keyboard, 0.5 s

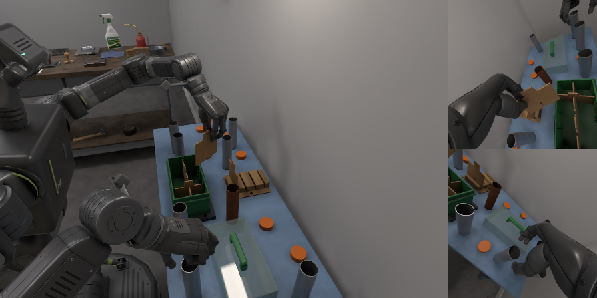R -74 488 312, 0 100 0, 91 0 42, 51, tips 15 13 124, 24 80 126, 6 80 125, -10 41 66, -22 39 59. L -35 434 691, 3 100 -3, -77 4 64, 0, tips 15 -41 123, 24 -52 126, 6 -52 124, -10 -42 56, -22 -42 51. Base. Camera 659, 0 57 82, 100 0 0

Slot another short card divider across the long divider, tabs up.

L> a36 r1 s16 k1 e21 l1
